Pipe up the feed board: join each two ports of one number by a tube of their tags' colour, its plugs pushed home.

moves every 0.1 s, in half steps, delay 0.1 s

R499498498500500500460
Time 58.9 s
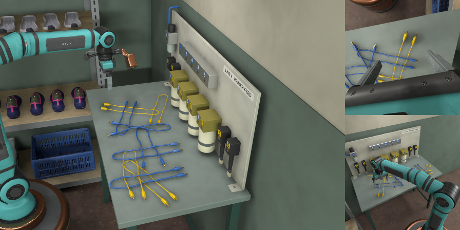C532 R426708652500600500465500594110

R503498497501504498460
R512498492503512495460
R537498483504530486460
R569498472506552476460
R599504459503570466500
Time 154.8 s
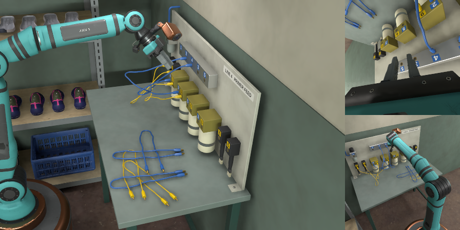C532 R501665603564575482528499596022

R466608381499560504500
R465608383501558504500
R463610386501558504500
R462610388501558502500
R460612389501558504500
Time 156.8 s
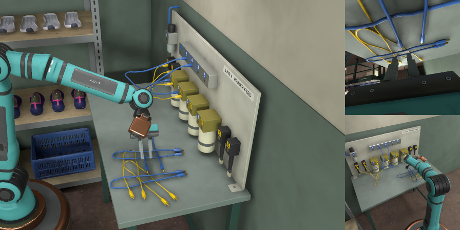C532 R479732540512578439598500520022

R498552492
R500550494
R499540496
R498526499
R498512501
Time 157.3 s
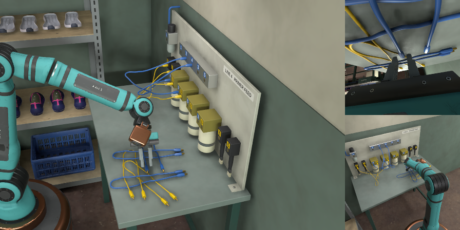C532 R479741539512577438598500519022

hold
hold
R498498501498500501478
hold
hold
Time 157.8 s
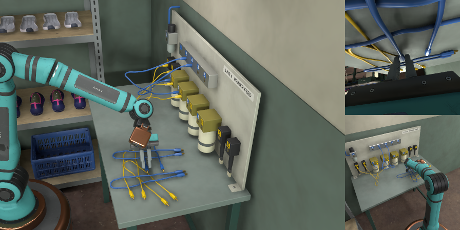C532 R479743539512577438598500520014

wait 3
R493484504
R487468512
R464444533
R440428559
R417422582500494500500
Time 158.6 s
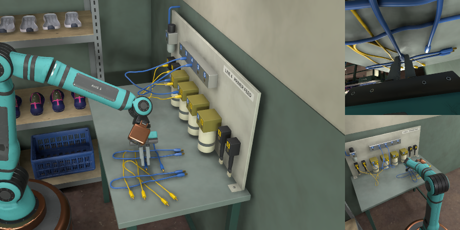C532 R477739541512577437598500520011

R407424597500486500500
R403430605500480500500
R403434611500476500500
R404440615500474500500
R407442618502474499500
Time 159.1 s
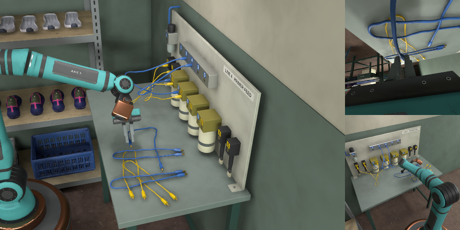C532 R459724560519576438596500529011

R410444621502472501500
R413446625501472502500
R416446628501470502500
R418448629500468500500
R421446633502468499500
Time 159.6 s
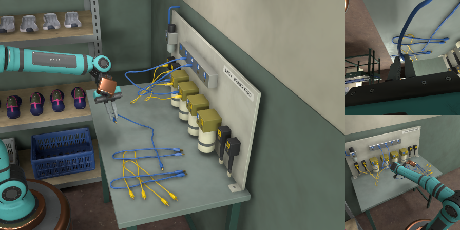C532 R441712585530576442588500547011

R426448635500466500500
R431448638500466500500
R436450641500464500500
R442448646502462499500
R447448648500460500500
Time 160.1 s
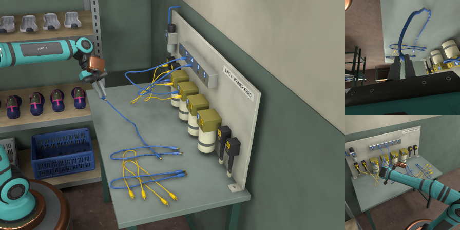C532 R426702613544575450575500566011

R454448652500460500500
R461450655500458500500
R472448656502458499500
R480448657502456499500
R494448660502454499500
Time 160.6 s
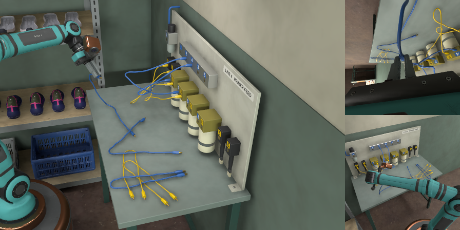C532 R417691644556575464553501585011

R506450660499452498500
R523450660501450498500
R539452657501450498500
R557452650501450498500
R575456641501452498500
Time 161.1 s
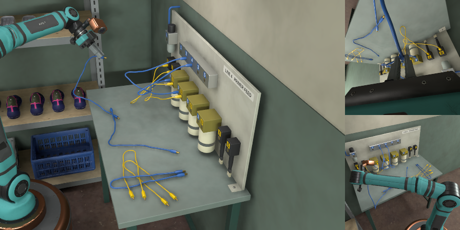C532 R419681677565574484522501597011

R595460629501452498500
R611464614503454497500
R627468595503458497500
R640472576503462497500
R651478555503468497500
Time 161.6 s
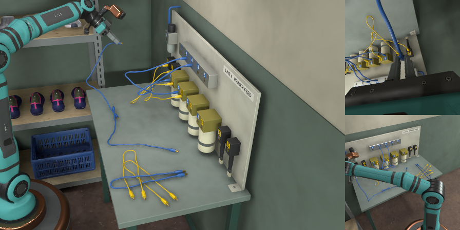C532 R438674703567574507489501599011

R656482537503472497500
R661488517503480497500
R658490499501488498500
R646496486501494498500
R624498477
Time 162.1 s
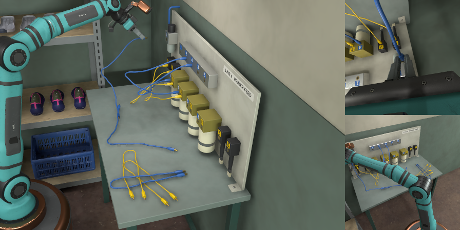C532 R469671711565573520471500596011

R590498479
R559496481
R530498489
hold
hold
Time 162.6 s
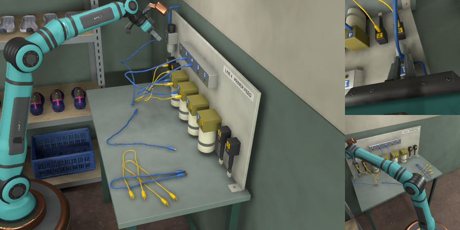C532 R488671708565573520470500596011

hold
hold
hold
R499496496
R498496494
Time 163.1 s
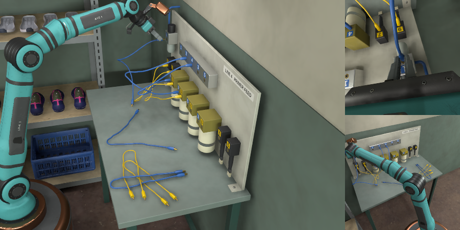C532 R488671707566573520470500596011

hold
hold
hold
hold
hold
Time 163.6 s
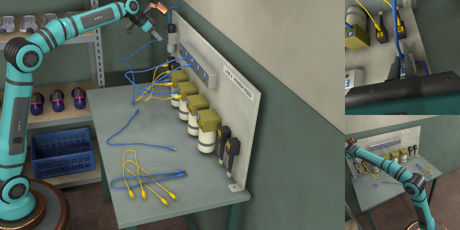C532 R488671707566573520470500596011

R502498499497500505500
R504498499496500509500
R509498502
R513498501
R515496502
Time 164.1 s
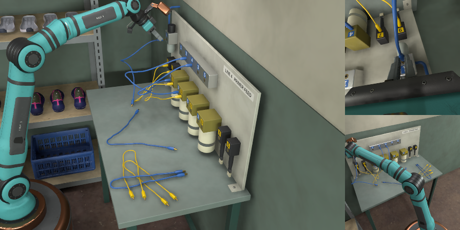C532 R489671707563575519470500596011

R517496501
R522498504501500498500
R526500505501500496500
R531502508502500493500
R531504508
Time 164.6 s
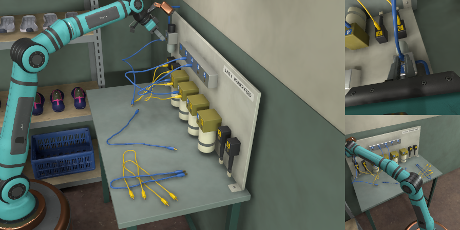C532 R492671708562576519471500596011

R529504508
R527504507504498493500
hold
R518502503
R509500502501500498500
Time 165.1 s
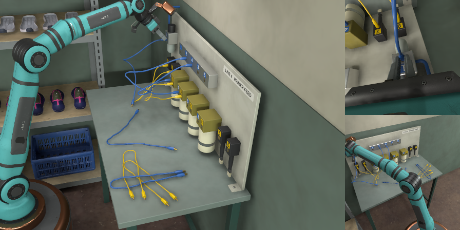C532 R494671709563575519471500596011

R499496498501500502500
R497496497
hold
hold
hold
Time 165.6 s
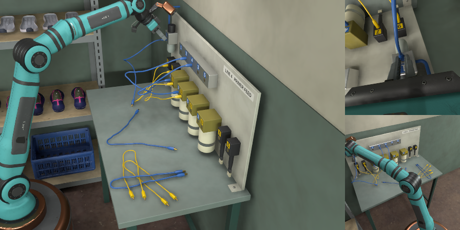C532 R494671709562576519471500596011

R499496496500500500517
hold
hold
hold
R492492494
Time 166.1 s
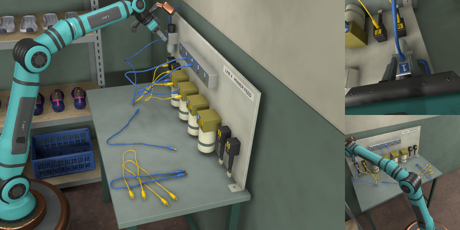C532 R494671709562576519470500596028

R482484488
R459478474501512502500
R430476451500532506500
R407488431498554513500
R397504417499572517500
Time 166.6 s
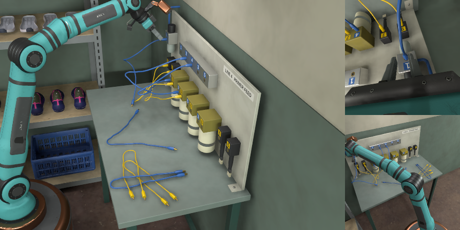C532 R486668704562577513480500598028

R397522409500582521500
R401538410502586522500
R406546410504588522500
R411556413506588521500
R414562416508590521500
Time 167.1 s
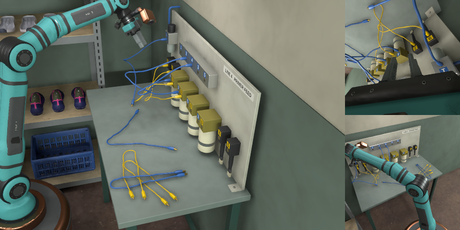C532 R466674687549585482536498593028

R417570422510592522500
R421576429514592519500
R425582434518594518500
R431590439518594513500
R437598445520596513500
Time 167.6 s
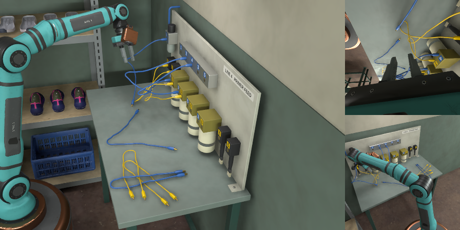C532 R450690672521593469586498552028

R446612455521596509500
R457622466523594506500
R478630481520578503500
R504632499513550502500
R529620515
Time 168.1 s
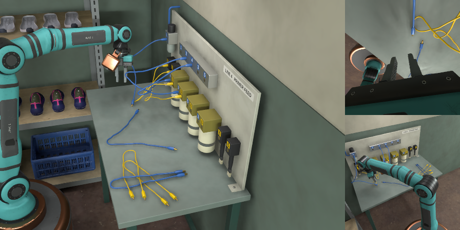C532 R441714665498597477599499490028

R548598524
R552570523
R544542517500500500500
R529520508
hold
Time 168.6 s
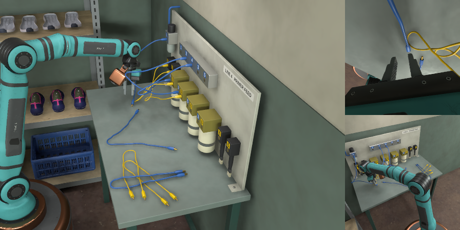C532 R449731669496598479599500484028

R504500501
hold
hold
R506510492498500501494
R510522485496500501500
R513536482
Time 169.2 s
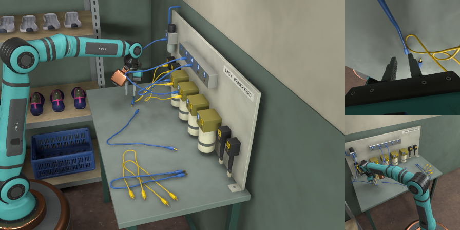C532 R451733669496598479599500484027

R512542484
R507536490
R505526495
hold
R499504496
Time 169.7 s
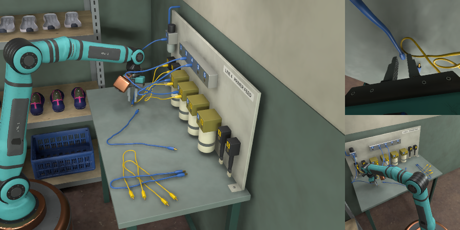C532 R454740667496597477599501484022

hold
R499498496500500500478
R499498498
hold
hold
